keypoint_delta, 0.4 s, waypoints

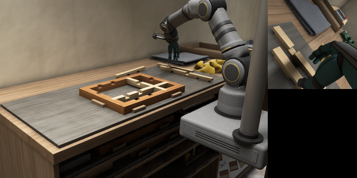R 215 327 1469, 0 100 0, 56 1 83, 47, tips 13 10 104, 18 69 105, 4 69 105. Base. Camera 415, 1 32 95, 100 -2 0

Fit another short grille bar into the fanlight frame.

R519520544492501508509500495t500500500m500499500 B500500500
